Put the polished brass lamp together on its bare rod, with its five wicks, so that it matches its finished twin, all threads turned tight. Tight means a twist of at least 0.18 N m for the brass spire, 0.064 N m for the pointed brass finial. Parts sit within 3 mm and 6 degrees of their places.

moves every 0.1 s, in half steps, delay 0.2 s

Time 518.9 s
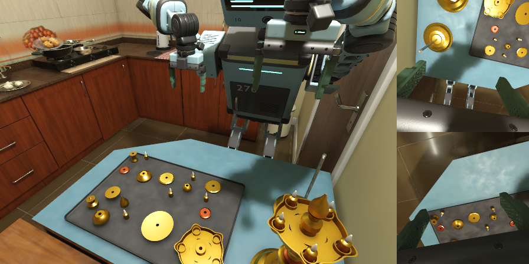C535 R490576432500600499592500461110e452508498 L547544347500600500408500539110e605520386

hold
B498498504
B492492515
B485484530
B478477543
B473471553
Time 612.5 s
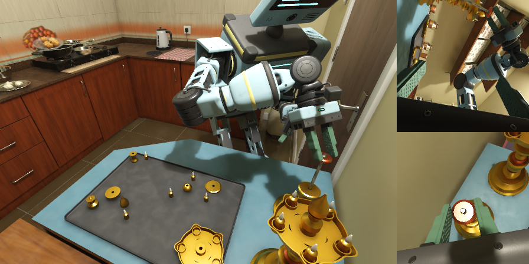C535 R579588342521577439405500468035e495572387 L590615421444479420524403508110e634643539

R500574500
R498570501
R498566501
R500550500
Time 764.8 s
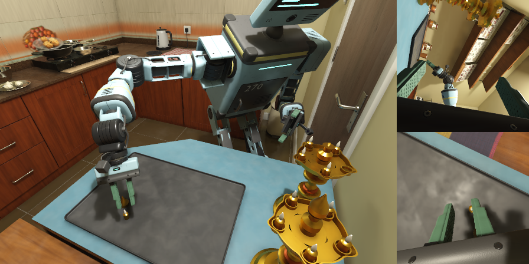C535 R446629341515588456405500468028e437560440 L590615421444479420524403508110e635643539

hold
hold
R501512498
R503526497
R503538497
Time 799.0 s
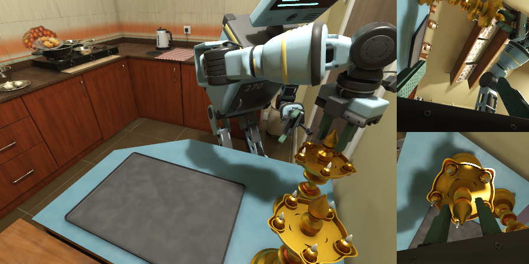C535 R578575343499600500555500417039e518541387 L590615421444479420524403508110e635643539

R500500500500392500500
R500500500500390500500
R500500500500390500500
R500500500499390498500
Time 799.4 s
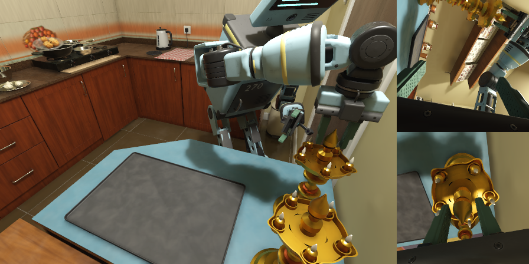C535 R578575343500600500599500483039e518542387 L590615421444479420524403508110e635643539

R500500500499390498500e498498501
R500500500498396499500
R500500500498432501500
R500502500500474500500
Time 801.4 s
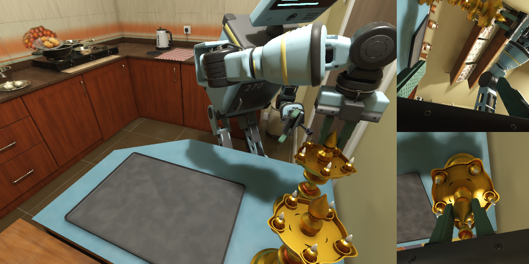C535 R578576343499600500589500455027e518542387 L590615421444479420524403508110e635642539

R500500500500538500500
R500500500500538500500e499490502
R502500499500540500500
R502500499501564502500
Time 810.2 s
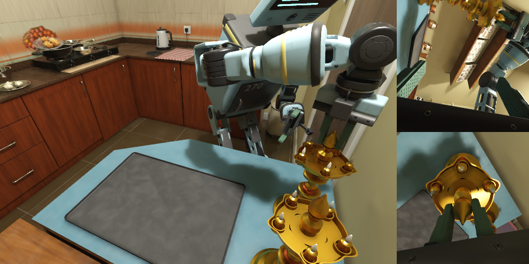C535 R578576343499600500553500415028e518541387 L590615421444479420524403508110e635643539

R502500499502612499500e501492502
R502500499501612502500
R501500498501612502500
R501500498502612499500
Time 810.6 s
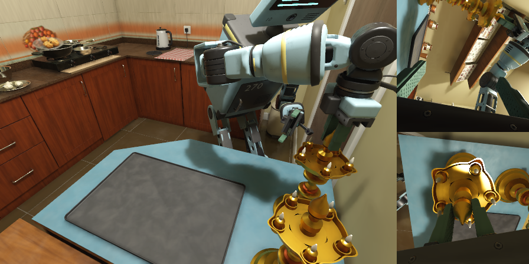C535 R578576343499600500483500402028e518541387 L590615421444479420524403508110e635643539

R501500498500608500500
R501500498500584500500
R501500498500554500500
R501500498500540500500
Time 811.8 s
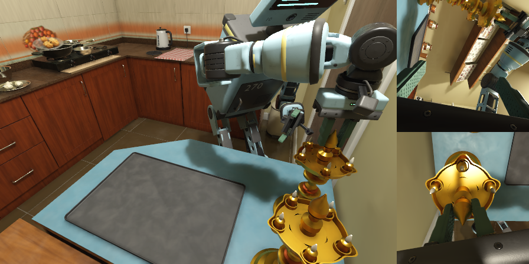C535 R578576344500600501403500523028e518538388 L590615421444479420524403508110e635643539

R499500498501538502500
R499500498500538500500
R499500498500536500500
R499500498500536500500
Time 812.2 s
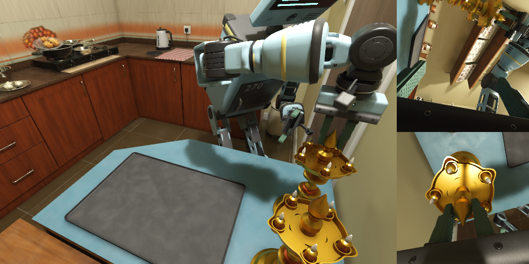C535 R578576344500600501415500552028e517538388 L590615421444479420524403508110e635643539

R499500498500538500500
R499500498501538502500
R499500498501536502500
R499500498500536500500
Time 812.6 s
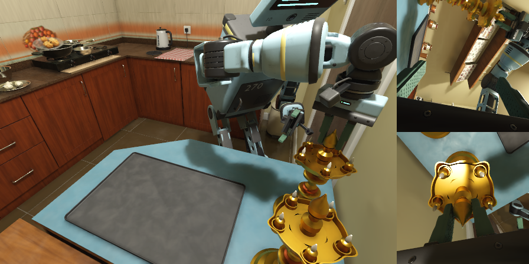C535 R578576343500600501435500576028e517537388 L590615421444479420524403508110e635643539

R499500498500536500500
R499500498501538502500
R499500498501538502500
R499500498502538499500
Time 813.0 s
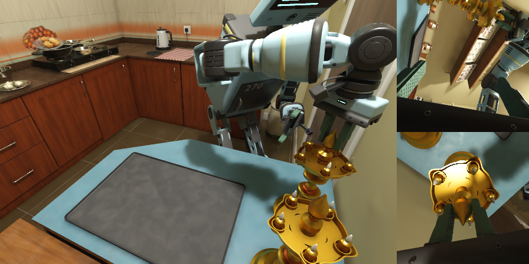C535 R578576343500600500455500589028e517537388 L590615421444479420524403508110e635643539

R500500500500500500500
hold
hold
hold
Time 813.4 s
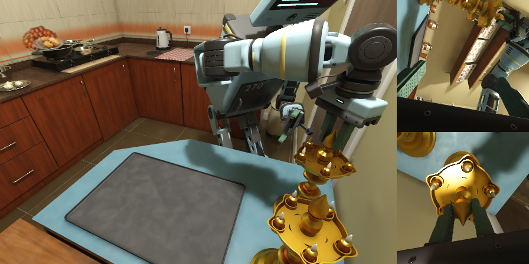C535 R578576343500600500466500594028e517537388 L590615421444479420524403508110e635643539

hold
R500500500500502500500
R500500500500520500500
R500500500500536500500
R500500500500526500500
R500500500500510500500
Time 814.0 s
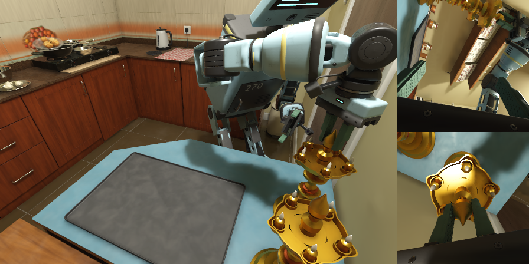C535 R578576343500600500474500597028e517537388 L590615421444479420524403508110e635643539

hold
hold
R500500500500500500532
hold
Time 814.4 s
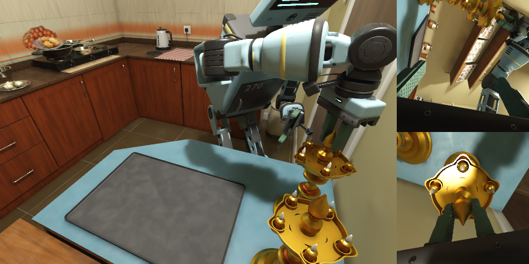C535 R578576343500600500482500598028e517536388 L590615421444479420524403508110e635643539

hold
hold
hold
R500498500
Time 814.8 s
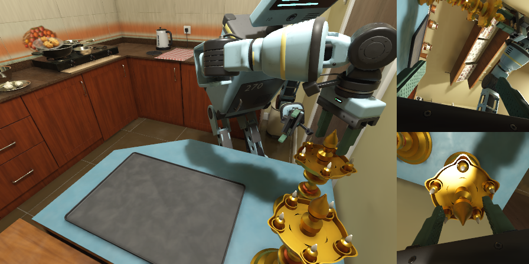C535 R578576343500600500482500598060e517536388 L590615421444479420524403508110e635643539

R500496500
R500484500
R500470500
R500448500
R493434498
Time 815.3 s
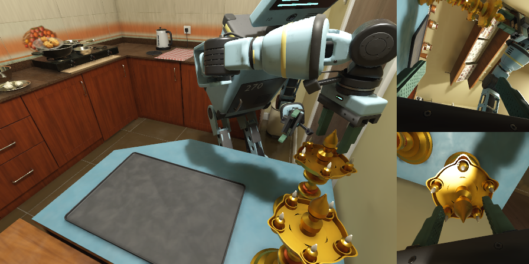C535 R578574343500600500482500598060e517536388 L590615421444479420524403508110e635643539

R464446489
R435466480
R414486471
R409496470
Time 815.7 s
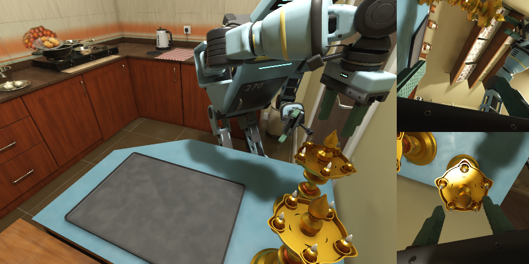C535 R574562342500600500482500598060e519531390 L590615421444479420524403508110e635643539

R414500471
R421500475
R439500481
R457502486
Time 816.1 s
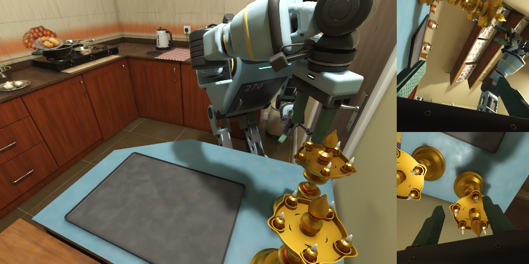C535 R555561336500600500482500598060e508531390 L590615421444479420524403508110e635643539

R480500493
hold
R500500500
hold
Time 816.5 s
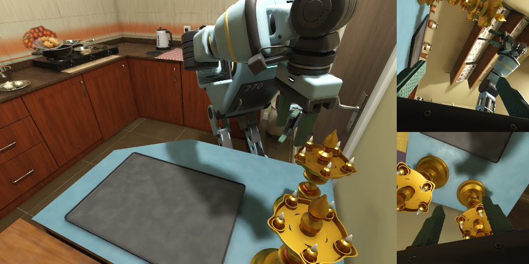C535 R547561333500600500482500598060e502532391 L590615421444479420524403508110e635643539

hold
hold
hold
hold
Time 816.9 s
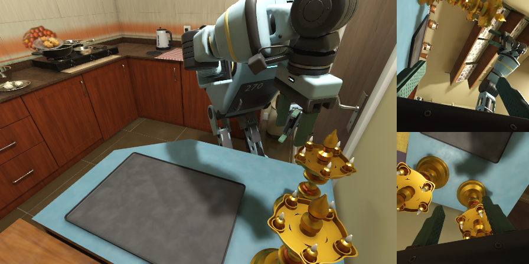C535 R547561333500600500482500598060e502532391 L590615421444479420524403508110e635643539

hold
hold
hold
hold
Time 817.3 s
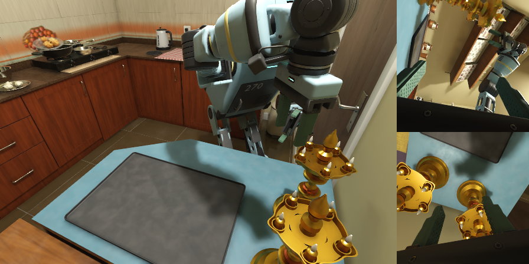C535 R547561333500600500482500598060e502532391 L590615421444479420524403508110e635643539

done
